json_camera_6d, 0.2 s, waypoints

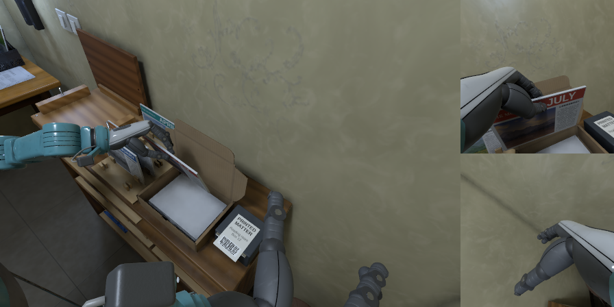R 93 85 238, 50 -53 69, 80 59 -11, 96, tips 15 -12 123, 21 106 124, 4 106 125. L -160 -2 607, 67 55 50, -55 82 -17, 0, tips 15 -38 124, 21 -53 125, 4 -53 125. Base. Camera 700, 6 -69 -72
{"right": {"position": [0.093, 0.085, 0.238], "rotation": [0.346, -0.603, -0.718, 0.796, 0.594, -0.115], "gripper": 0.096, "thumb": [0.015, -0.012, 0.123], "index": [0.021, 0.106, 0.124], "middle": [0.004, 0.106, 0.125]}, "left": {"position": [-0.160, -0.002, 0.607], "rotation": [0.503, 0.156, -0.850, -0.548, 0.818, -0.175], "gripper": 0.000, "thumb": [0.015, -0.038, 0.124], "index": [0.021, -0.053, 0.125], "middle": [0.004, -0.053, 0.125]}, "base": [0.000, 0.000, 0.000]}

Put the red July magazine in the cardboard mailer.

{"right": {"position": [0.093, 0.085, 0.238], "rotation": [0.346, -0.603, -0.719, 0.796, 0.594, -0.115], "gripper": 0.096, "thumb": [0.015, -0.012, 0.123], "index": [0.021, 0.106, 0.124], "middle": [0.004, 0.106, 0.125]}, "left": {"position": [-0.151, 0.039, 0.630], "rotation": [0.472, 0.197, -0.859, -0.525, 0.846, -0.094], "gripper": 0.000, "thumb": [0.017, -0.054, 0.118], "index": [0.020, -0.043, 0.120], "middle": [0.004, -0.049, 0.123]}, "base": [0.000, 0.000, 0.000]}
